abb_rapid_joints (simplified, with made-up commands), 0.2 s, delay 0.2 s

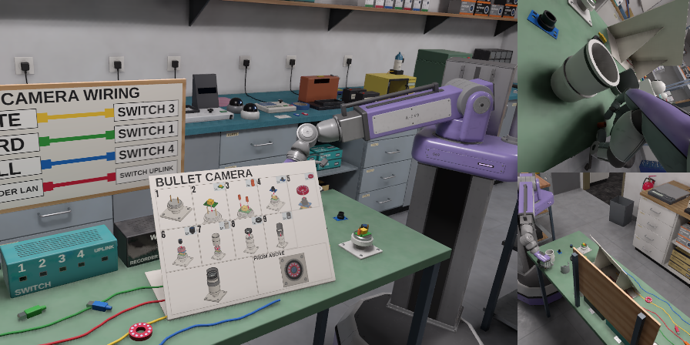R joints 52 74 54 39 -52 -96, 486 -414 2, 10 -29 -95, 94 33 0, 6, tips 18 29 104, 18 66 105, 6 36 87, -9 31 79, -18 33 71. Torso joints 694. Base. Camera 1721 191 604, -82 -46 -35, -51 86 8
MoveAbsJ [52.1,74.1,53.8,38.7,-51.8,-95.8], v10, fine, tool0;
g_MoveTo 6.4;
Set_thumb [17.6,29.5,103.9];
Set_index [17.8,65.8,104.9];
Set_middle [6.3,36.0,86.8];
Set_ring [-8.7,31.3,78.6];
Set_little [-18.5,32.5,70.6];
Set_torso [694.3];
Set_base [0.0,0.0,0.0];

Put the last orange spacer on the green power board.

MoveAbsJ [52.1,74.0,53.8,38.7,-51.7,-95.9], v10, fine, tool0;
g_MoveTo 0.0;
Set_thumb [17.6,34.5,103.9];
Set_index [18.8,60.8,103.9];
Set_middle [6.4,35.6,86.4];
Set_ring [-8.3,31.5,78.1];
Set_little [-18.1,32.8,70.2];
